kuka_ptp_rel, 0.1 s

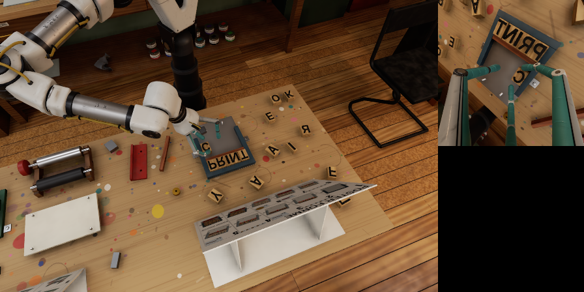R joints 61 80 -82 118 -92 53 -33, 404 -224 54, 16 38 -91, -37 -83 -41, 57, tips 0 -35 199, 30 17 199, -30 18 200. Torso joints 430. Base. Camera 821 -553 839, -41 36 -84, 70 72 -3

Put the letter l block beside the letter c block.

PTP_REL {A1 0.03, A2 1.57, A3 0.60, A4 -0.48, A5 1.92, A6 0.48, A7 -2.42}
